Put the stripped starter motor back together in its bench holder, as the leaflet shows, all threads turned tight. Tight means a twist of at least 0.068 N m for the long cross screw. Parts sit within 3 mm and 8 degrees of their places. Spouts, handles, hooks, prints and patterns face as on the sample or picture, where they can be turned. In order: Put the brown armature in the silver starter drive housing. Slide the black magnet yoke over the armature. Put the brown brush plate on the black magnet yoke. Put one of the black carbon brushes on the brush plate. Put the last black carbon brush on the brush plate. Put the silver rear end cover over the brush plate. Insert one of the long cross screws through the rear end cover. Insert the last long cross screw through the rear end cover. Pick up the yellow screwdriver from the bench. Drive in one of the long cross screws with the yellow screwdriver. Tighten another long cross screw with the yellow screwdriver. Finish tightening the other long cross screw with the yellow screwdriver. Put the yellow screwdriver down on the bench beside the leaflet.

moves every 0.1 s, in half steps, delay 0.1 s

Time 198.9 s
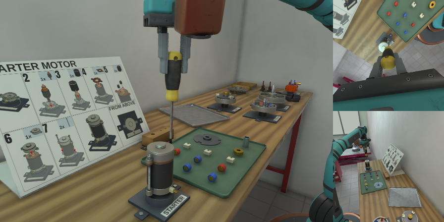C517 R504513369500600500598500520030

R502500501500642500500
R502500501500644500500
R502500501500646500500
R502500501500648500500
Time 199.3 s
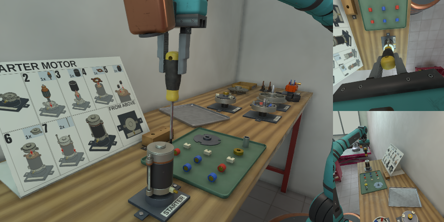C517 R504513369500600500583500444030

R503500503500648500500
R503500503500648500500
R502500504500650500500
R503500503500650500500
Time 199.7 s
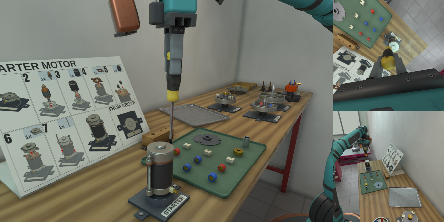C517 R503513369500600500514500401030

R503500503500650500500
R503500503500650500500
R503500503500648500500
R503500503500646500500
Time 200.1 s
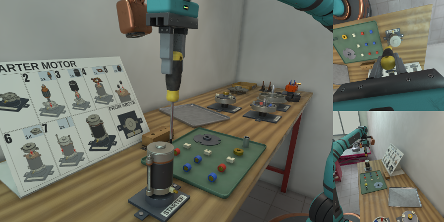C517 R503513369500600500435500424030

R504500501500644500500
R504500501500642500500
R504500501500642500500
R504500501500642500500
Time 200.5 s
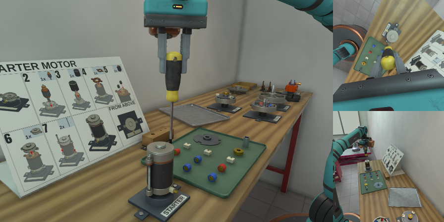C517 R504513369500600500400500494030

R504500501500642500500
R504500501500642500500
R504498501500630500500
R504494501500590500500
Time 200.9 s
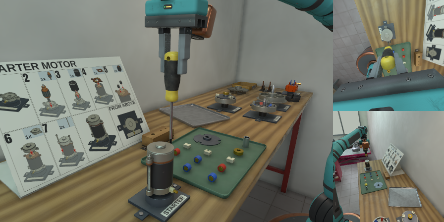C517 R504513369500600500426500567030

R504490501500534500500
R503488503499464502500
R503490503499410502500
R502494501500376500500
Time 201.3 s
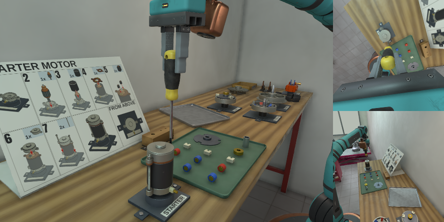C517 R504512369500600500436500577030

R502496501502364501500
R500496500502360501500
R502496501499360502500
R502496501500360500500
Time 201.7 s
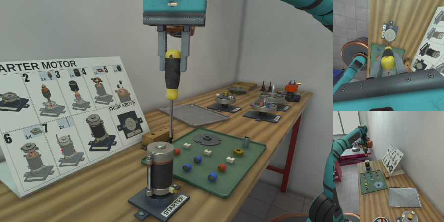C517 R504512369500600500401500512030

R500496500500360500500
R500496500502358501500
R500496500499356502500
R503498500499352502500
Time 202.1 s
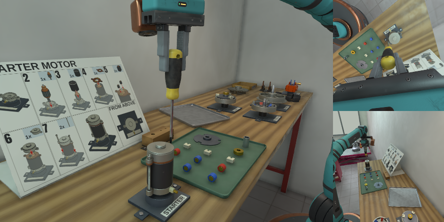C517 R503512369500600501422500438030

R503498500499352502500
R503498500500352500500
R503496500500352500500
R504496498500352500500
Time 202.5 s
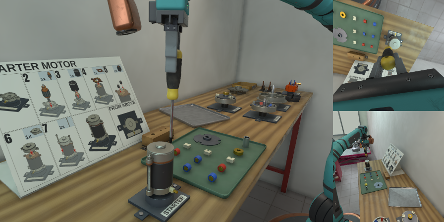C517 R503512369500600500494500400030

R504496498500352500500
R506496500500352500500
R504496501500354500500
R504496501498356499500
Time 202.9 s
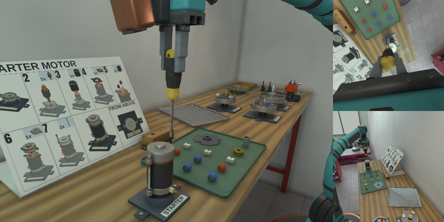C517 R504512369500600500570501429030

R504496501498356499500
R504498501500358500500
R504498501500358500500
R506496502500358500500
